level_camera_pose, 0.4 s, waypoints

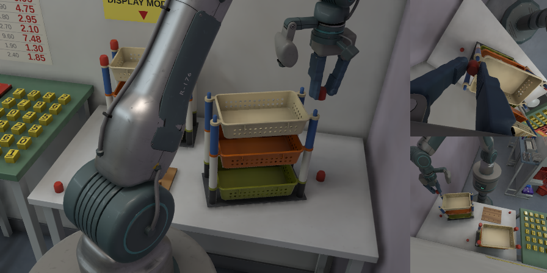R 267 515 889, 0 100 0, -97 0 -23, 23. Base. Camera 849, 1 59 81, 100 -1 0
R567629472500600500403500477023 B500500500

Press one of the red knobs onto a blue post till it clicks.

R565634471500600500403500477014
